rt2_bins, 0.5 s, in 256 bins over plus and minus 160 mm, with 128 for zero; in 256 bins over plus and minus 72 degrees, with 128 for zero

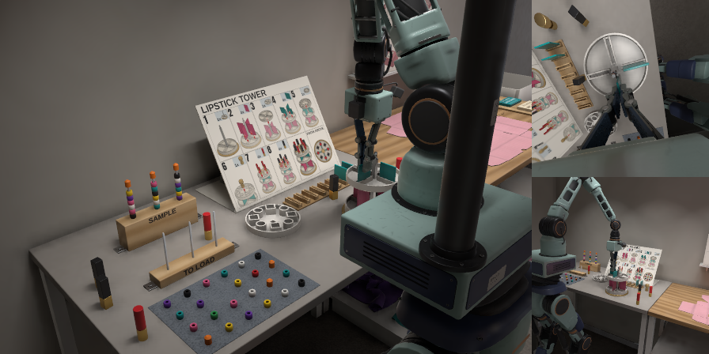R 344 -204 895, 0 -1 -100, -100 1 0, 3. Base. Camera -368 711 1408, 69 -58 -43, -65 -76 -3

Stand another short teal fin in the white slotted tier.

0 128 127 121 130 128 128 255 128 128 128
